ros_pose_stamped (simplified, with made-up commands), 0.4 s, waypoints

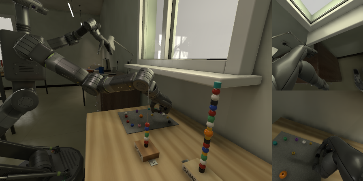R 459 -674 60, 16 27 -95, 86 -51 0, 3, tips 18 33 107, 19 58 108, 6 44 67, -10 41 60, -22 41 54. L 497 -86 362, 0 0 -100, -100 0 0, 96, tips 15 12 123, 21 -106 124, 4 -106 125, -13 -107 122, -28 -104 102. Camera -2 -1010 315, 65 72 -25, 74 -67 2
right_pose: {position: {x: 0.4595, y: -0.6744, z: 0.0604}, orientation: {x: -0.857, y: -0.491, z: -0.136, w: 0.078}}
right_gripper: {position: 0.0031}
right_thumb: {thumb_x: 0.0179, thumb_y: 0.0330, thumb_z: 0.1066}
right_index: {index_x: 0.0186, index_y: 0.0579, index_z: 0.1085}
right_middle: {middle_x: 0.0062, middle_y: 0.0443, middle_z: 0.0668}
right_ring: {ring_x: -0.0099, ring_y: 0.0410, ring_z: 0.0595}
right_little: {little_x: -0.0217, little_y: 0.0405, little_z: 0.0539}
left_pose: {position: {x: 0.4967, y: -0.0860, z: 0.3625}, orientation: {x: 0.707, y: -0.707, z: -0.002, w: 0.000}}
left_gripper: {position: 0.0960}
left_thumb: {thumb_x: 0.0151, thumb_y: 0.0120, thumb_z: 0.1231}
left_index: {index_x: 0.0211, index_y: -0.1057, index_z: 0.1242}
left_middle: {middle_x: 0.0040, middle_y: -0.1062, middle_z: 0.1253}
left_ring: {ring_x: -0.0125, ring_y: -0.1069, ring_z: 0.1216}
left_little: {little_x: -0.0281, little_y: -0.1044, little_z: 0.1022}

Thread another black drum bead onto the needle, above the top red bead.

right_pose: {position: {x: 0.4021, y: -0.6961, z: 0.1486}, orientation: {x: -0.866, y: -0.474, z: -0.137, w: 0.075}}
right_gripper: {position: 0.0004}
right_thumb: {thumb_x: 0.0174, thumb_y: 0.0358, thumb_z: 0.1054}
right_index: {index_x: 0.0184, index_y: 0.0541, index_z: 0.1068}
right_middle: {middle_x: 0.0062, middle_y: 0.0445, middle_z: 0.0666}
right_ring: {ring_x: -0.0100, ring_y: 0.0412, ring_z: 0.0589}
right_little: {little_x: -0.0211, little_y: 0.0402, little_z: 0.0541}
left_pose: {position: {x: 0.4967, y: -0.0857, z: 0.3624}, orientation: {x: 0.707, y: -0.707, z: -0.001, w: 0.000}}
